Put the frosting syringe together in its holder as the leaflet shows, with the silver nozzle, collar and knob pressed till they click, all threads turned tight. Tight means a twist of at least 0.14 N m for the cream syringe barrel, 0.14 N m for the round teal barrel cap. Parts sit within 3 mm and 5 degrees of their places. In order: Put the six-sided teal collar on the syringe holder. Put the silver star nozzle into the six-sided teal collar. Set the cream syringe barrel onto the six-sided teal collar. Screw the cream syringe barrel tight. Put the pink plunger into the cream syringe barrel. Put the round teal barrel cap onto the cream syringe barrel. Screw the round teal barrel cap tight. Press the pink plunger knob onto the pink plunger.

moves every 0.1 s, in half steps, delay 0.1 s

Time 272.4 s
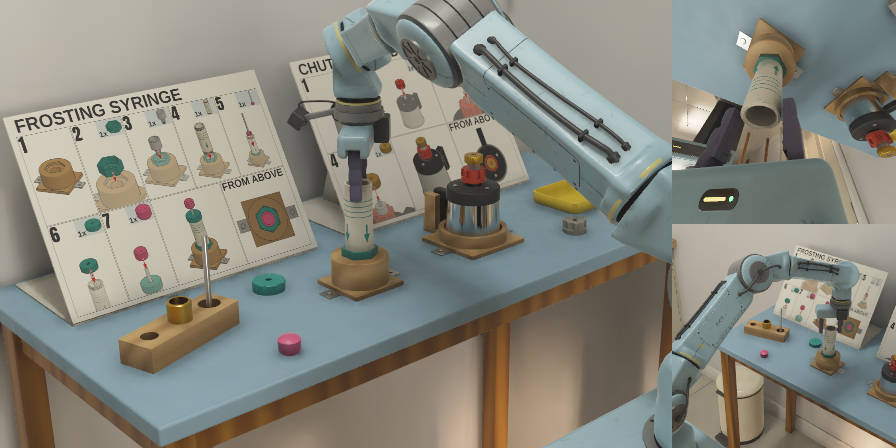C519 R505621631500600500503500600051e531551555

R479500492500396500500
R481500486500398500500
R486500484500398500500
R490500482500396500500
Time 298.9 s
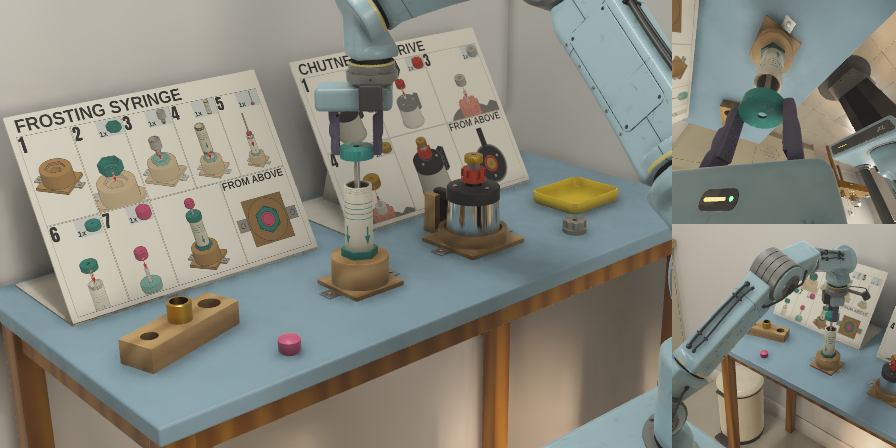C519 R511607625500600500600500492046e563537565

R500532500
R500530500
R500526500
R500524500
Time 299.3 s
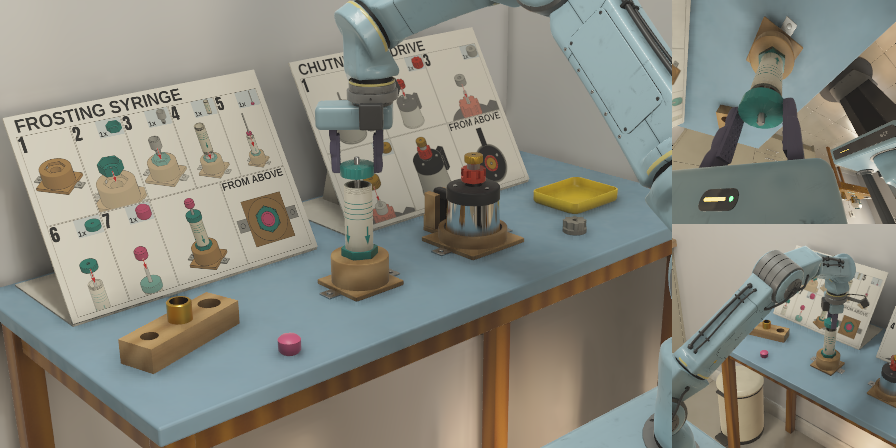C519 R511614625500600500600500492046e563539567

R500520500
R500512500
hold
hold
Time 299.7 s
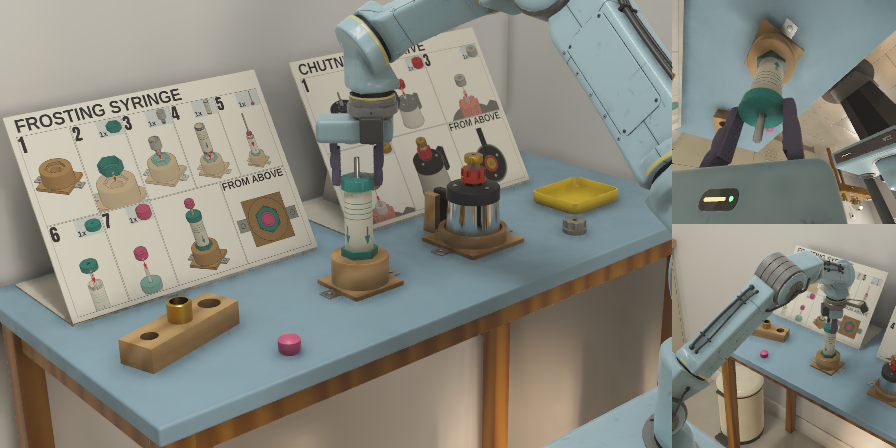C519 R511618625500600500600500492046e563540568

R499504497500512500500
R499506495500528500500
R496508491500548500500
R496508488500566500500
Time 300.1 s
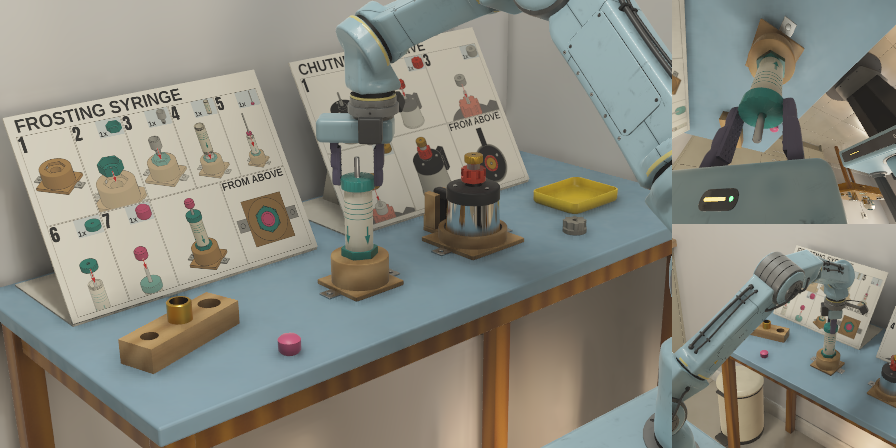C519 R511618624500600500598500482046e562539567

R491508485500582500500
R488508485500594500500
R485508486500600500500
R481508489499606502500
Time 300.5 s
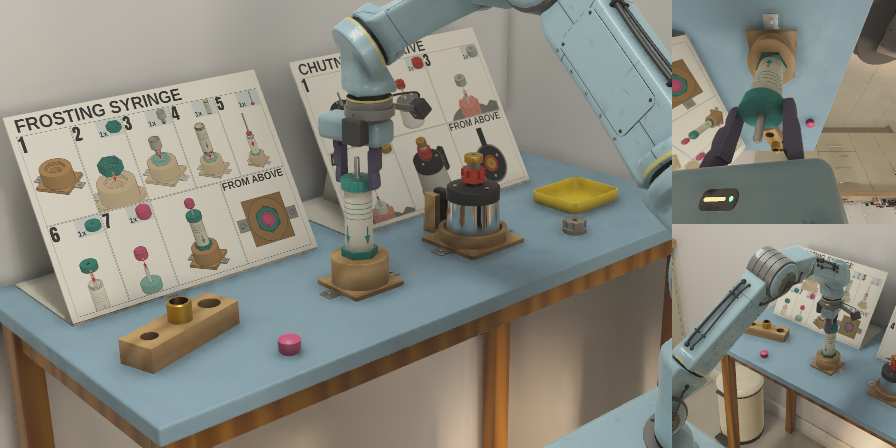C519 R509618621500600500571500430046e558537563

R479508492499608502500
R477508495498604499500
R477508500497606501500
R479508504499606502500
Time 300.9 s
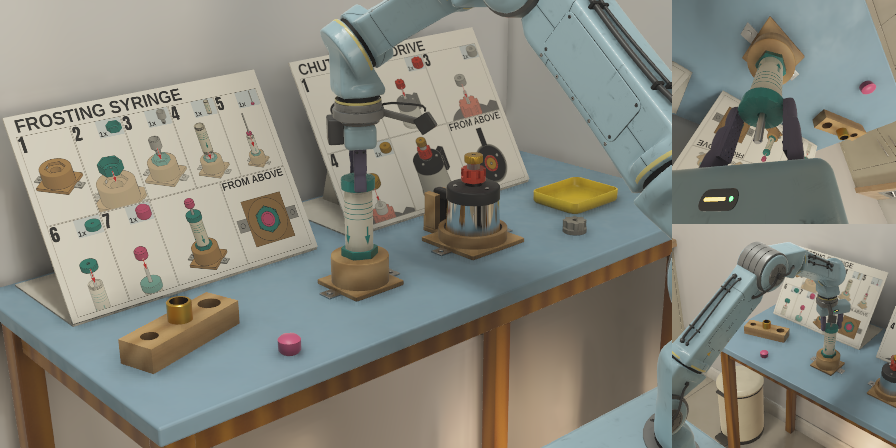C519 R505618620500600500499500400046e551537559

R479510508499606502500
R481510512497608501500
R483510516497606501500
R487510518499606502500
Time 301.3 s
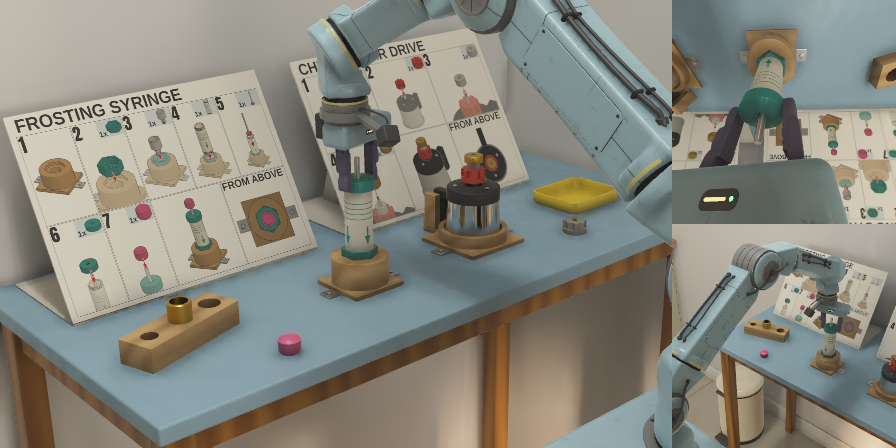C519 R501618621500600501428501431046e544540557

R493510519499606502500
R496510521499606502500
R501510522499606502500
R505510519499606502500
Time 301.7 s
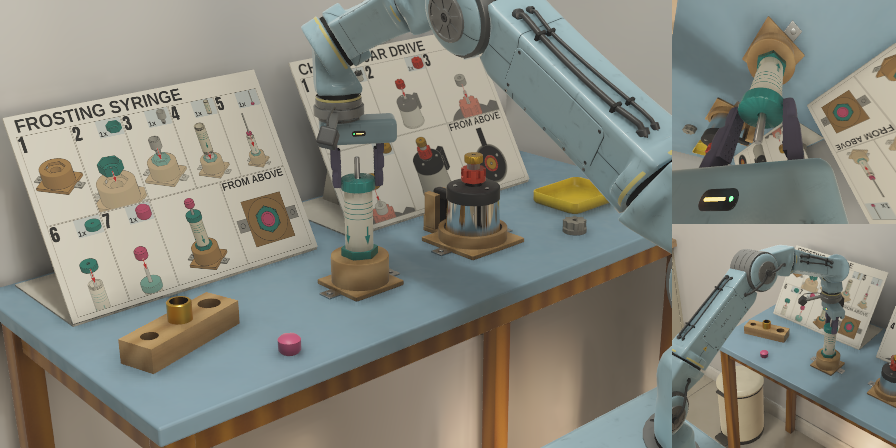C519 R499618625501600500400501505046e537545557

R509510520499608502500
R513510517499606502500
R515510514499604502500
R517512510502606501500
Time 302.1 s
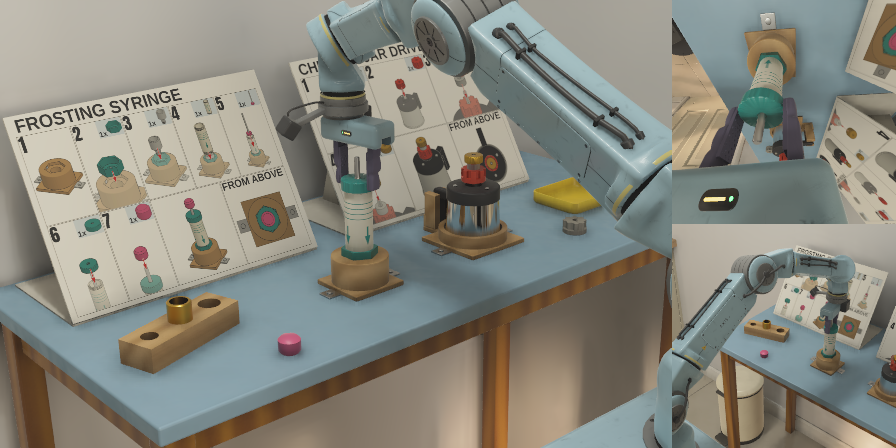C519 R501618630501600500434501575046e534549557

R520512505500606500500
R521512501500606500500
R521512496500606500500
R520512494500606500500
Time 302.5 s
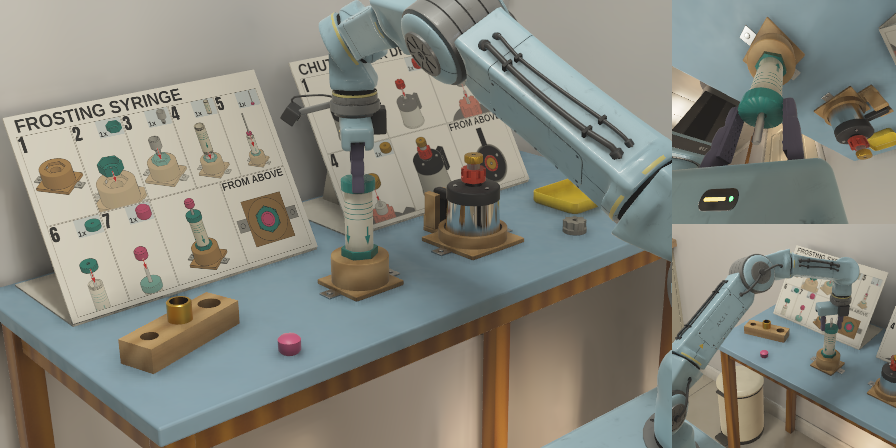C519 R505618631500600500508500600046e531551555

R518512490500604500500
R516512486500604500500
R513514482500606500500
R510514480498606499500
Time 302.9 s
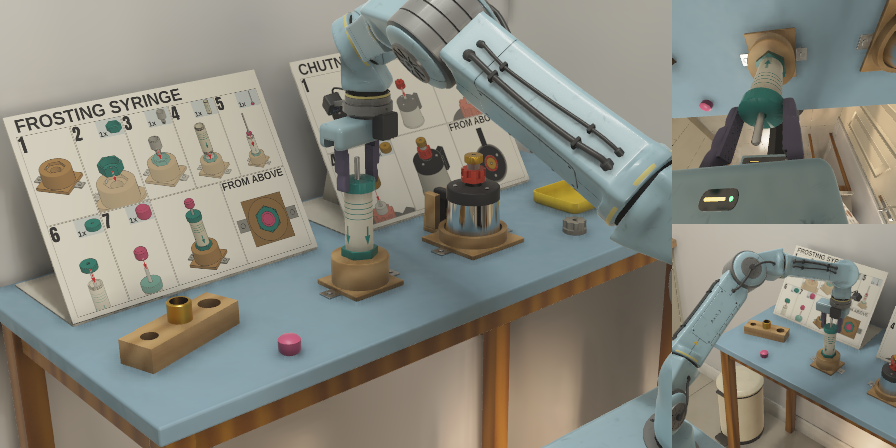C519 R509618629499600500577500564046e527551551

R504514482498592499500
R502514482498576499500
R501514487498558499500
R499514490498540499500e477522488
